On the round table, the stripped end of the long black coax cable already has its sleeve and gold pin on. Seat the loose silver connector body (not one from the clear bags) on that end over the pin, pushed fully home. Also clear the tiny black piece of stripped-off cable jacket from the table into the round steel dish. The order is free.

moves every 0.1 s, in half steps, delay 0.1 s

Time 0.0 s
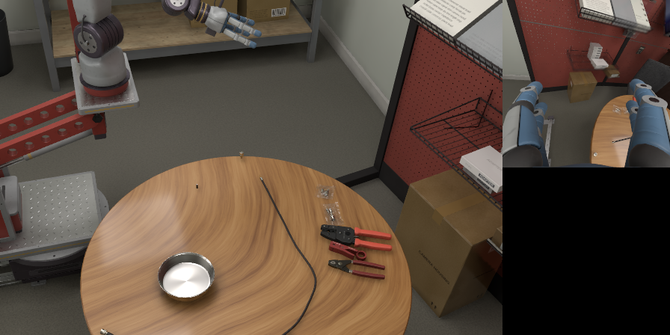C541 R514713653593538501511474404126t518426647i518574647m482574647r482426647e388632686

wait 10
R499504499504502507500t500504500i500496500m500496500r500504500
R497508494505506514500t500507500i500493500m500493500r500507500
R492518483508510523500t500510500i500490500m500490500r500510500
R485528473509516527500t500510500i500490500m500490500r500510500
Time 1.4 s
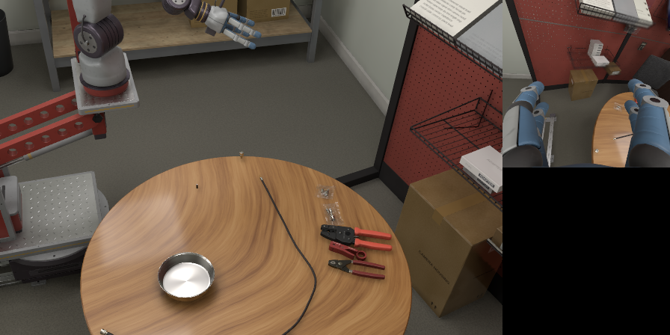C541 R513714652591542500511477403124t518430647i518570647m482570647r482430647e388632686

R477540461508522528500t500509500i500490500m500490500r500510500
R471550456507526527500t500507500i500490500m500490500r500510500
R468556450505526526500t500505500i500489500m500489500r500511500
R465558450502526523500t500505500i500489500m500489500r500511500
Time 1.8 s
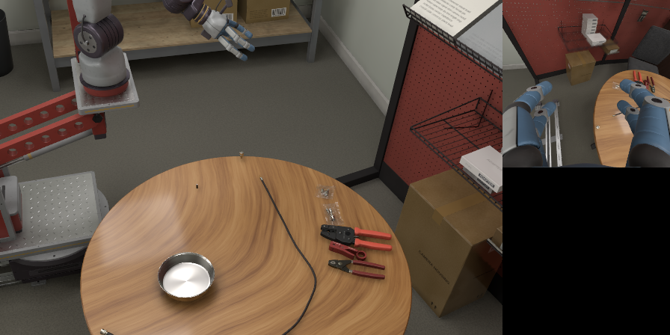C541 R509721645581558491501484401099t518442647i518557647m482557647r482443647e388632685

R464558449501528521500t500506500i500489499m500489499r500511499
R463560450500528520500t500507500i500489494m500489494r500511494
R464562451501526518500t500508499i500489489m500489489r500511489
R464562451500526517500t500508497i500489486m500489486r500511486
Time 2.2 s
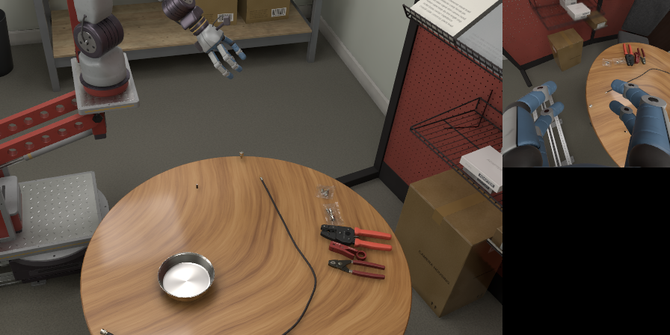C541 R500735633567570477483484403075t518450647i518541644m482541644r482459644e394632682

R463562450501526516500t500509494i500490489m500490489r500510489
R463560450500524514500t500509491i500496494m500496494r500504494
R463562450498524513500t500510488i500497498m500497498r500503498
R464564451497524511500t500510489i500498499m500498499r500502499
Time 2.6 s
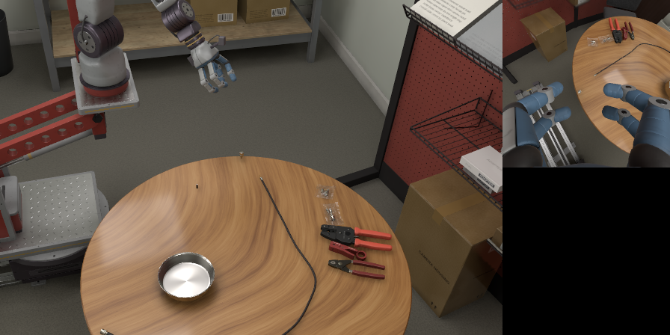C541 R493746624557576468470483406054t518461641i518530631m482530631r482470631e399633679

R461564451497522508500t500509496i500495498m500495498r500505498
R461564451498522507500t500509502i500482492m500482492r500518492
R463564453499522504500t500495503i500499500m500499500r500501500
R464564451499522504500t500497497i500504502m500504502r500496502
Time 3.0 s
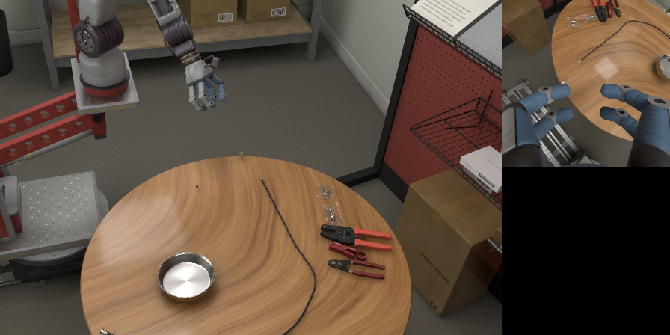C541 R485760612544580458455479413031t518474634i518520627m482520627r482480627e410636670

R463564453500522503500t500501495i500506503m500506503r500494503
R461564451500522500500t500504497i500503502m500503502r500497502
R461566454500522497500t500502500i500502501m500502501r500498501
R464566454501520496500
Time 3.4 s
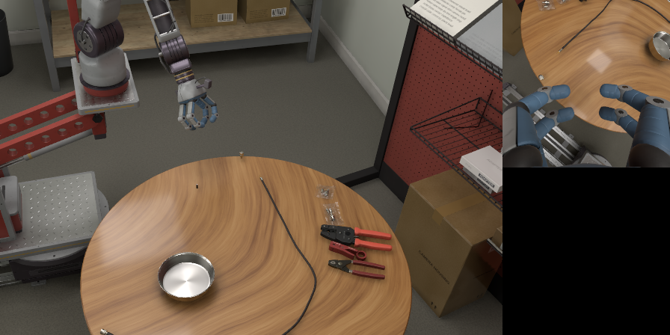C541 R478771604537580453445479420038t518472630i518526630m482526630r482474630e417640663

R465566456503522492500t500499500
R465568458506522486500
R469564466507520479500
R475556474510518476500
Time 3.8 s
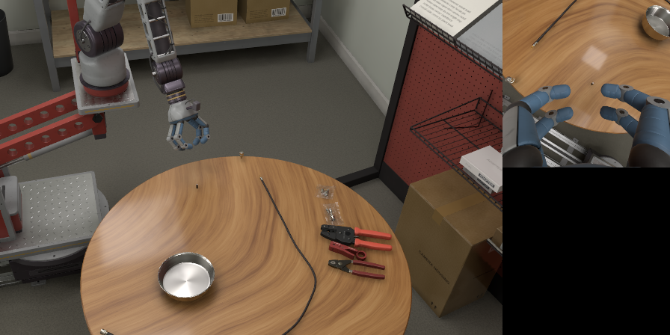C541 R471785595535579450432484428040t518472631i518528631m482528631r482472631e425647649

R486540486509514480500
R493524493507510485500
R499510499
hold
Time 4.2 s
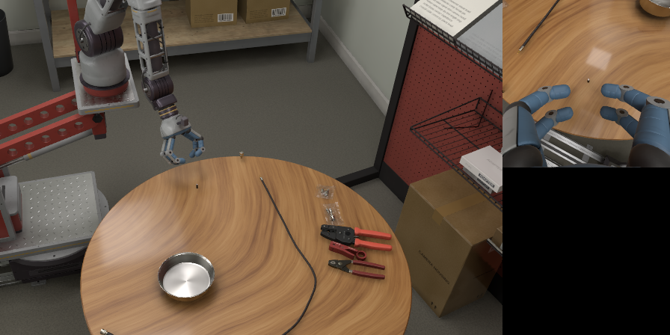C541 R467794591541577451424500435040t518472631i518528631m482528631r482472631e428654638

hold
hold
R510510485t500503500i500498500m500498500r500502500
R522522468t500506500i500495500m500495500r500505500
R529530458i500495500m500495500r500505500
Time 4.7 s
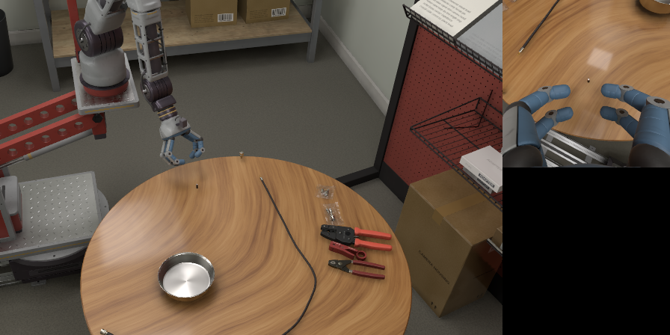C541 R469795589541577451424500435038t518473631i518527631m482527631r482473631e430656635

R530530457i500495500m500495500r500505500
R530530459t500502500i500496500m500496500r500504500
R527528462
R525526468t500500499i500499500m500499500r500501500
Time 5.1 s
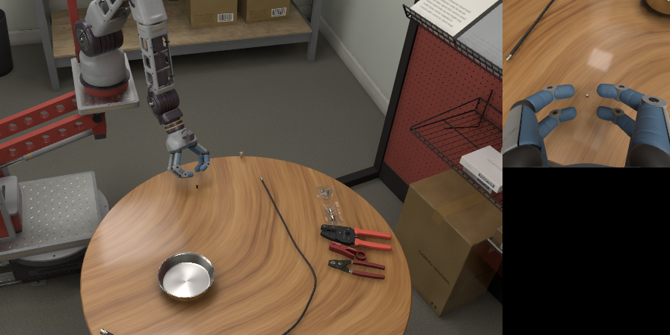C541 R474801581541577451424500435028t518478631i518522631m482522631r482478631e433661631

R520522472t500504498i500491496m500491496r500509496
R513514485t500499500i500499500m500499500r500501500
Rt500501500i500497499m500497499r500503499
R500500500t500500501i500504502m500504502r500496502
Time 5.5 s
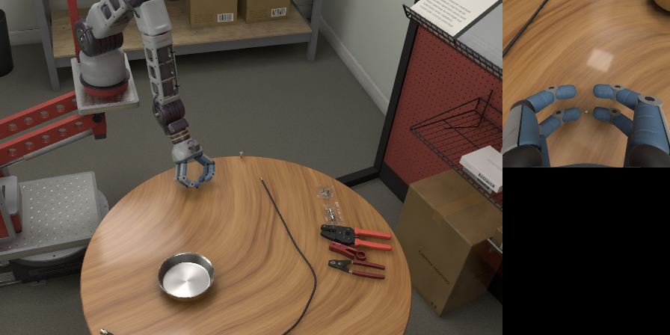C541 R478805576541577451424500435022t518479630i518517629m482517629r482483629e436666627

Ri500503501m500503501r500497501
hold
hold
R500502500t500502499i500498499m500498499r500502499
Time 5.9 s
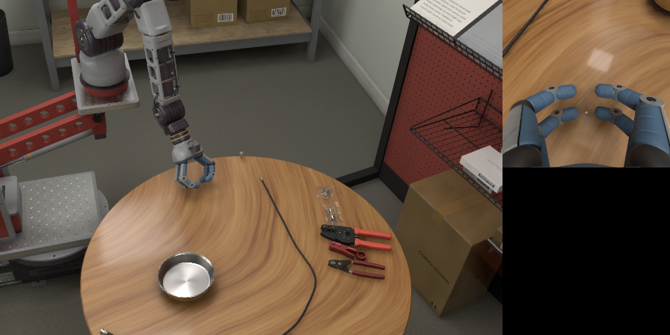C541 R478805576541577451424500435024t518480630i518520631m482520631r482480631e436666627

R500506500t500506498i500492497m500492497r500508497
R500510500t500502499i500498499m500498499r500502499
R499512501t500505498i500493497m500493497r500507497
R499512501t500498502i500503502m500503502r500497502
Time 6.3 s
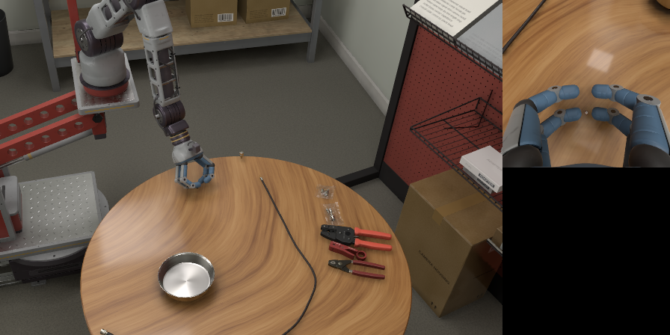C541 R478807576541577451424500435015t518484629i518515629m482515629r482485629e437668626

R500510500t500498502
R501510499
R500510500
R500510500
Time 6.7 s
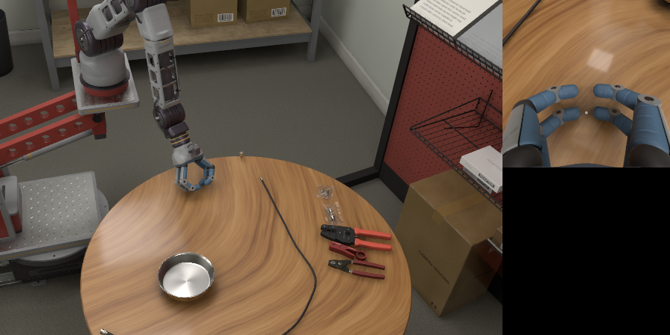C541 R478809576541577451424500435020t518482631i518518631m482518630r482482630e438669625

R500500500
hold
hold
hold
hold
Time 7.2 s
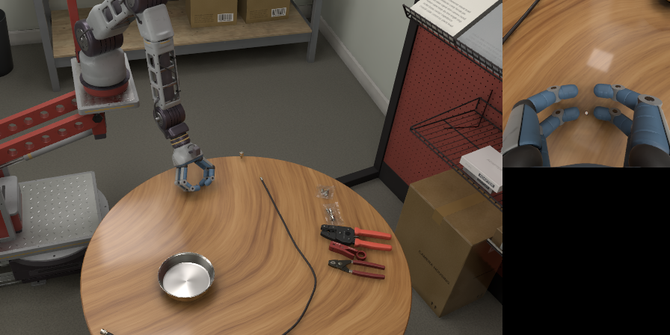C541 R478809576541577451424500435020t518482631i518518631m482518631r482482630e438669625

hold
R499498501t500502500i500499500m500499500r500501500
R499498501501500499500t500505500i500496500m500496500r500504500
Rt500506500i500495500m500495500r500505500
Ri500495500m500495500r500505500
Rt500503500i500495500m500495500r500505500
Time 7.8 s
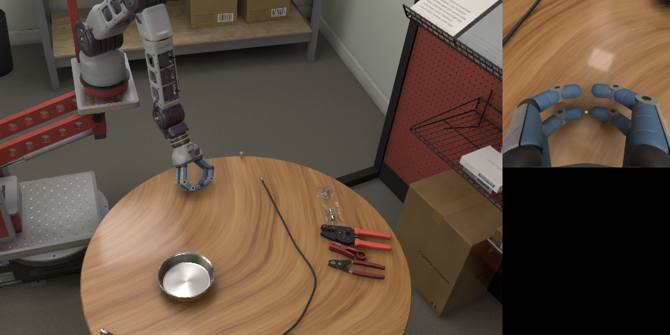C541 R478808576542577451424501435011t518487631i518514631m482514631r482486631e437669625

Rt500503500i500495500m500495500r500505500
Rt500503500i500495500m500495500r500505500
Rt500503500i500495500m500495500r500505500
Rt500504500i500495500m500499500r500501500
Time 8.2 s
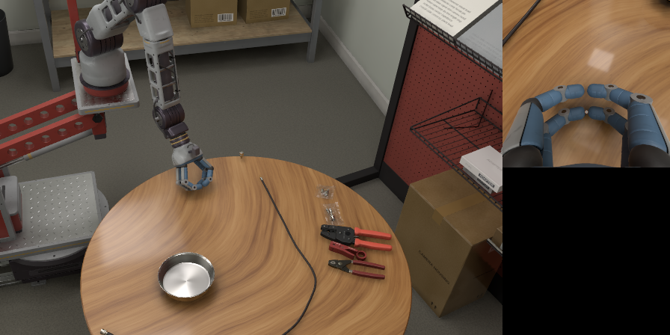C541 R478808576542577451424501435002t518491631i518509631m482510631r482490631e437669625

Rt500504500i500496500r500500499
Rt500500499i500499499m500497498r500503498
Rt500500498i500497497m500495497r500505497
Rr500505498
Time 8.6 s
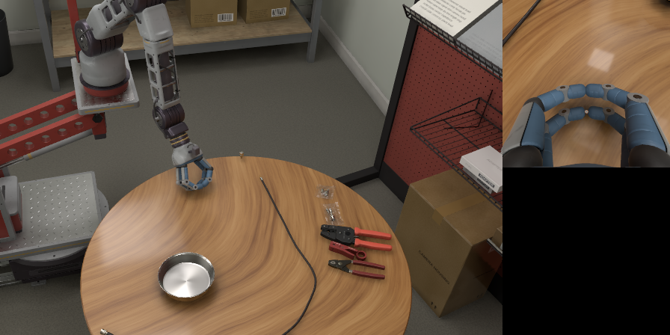C541 R478808576542577451424501435000t518492631i518506631m482509631r482491631e437669625

Rt500502498i500496497m500494497r500506497
Rt500501499i500498499m500496498r500504498
hold
hold
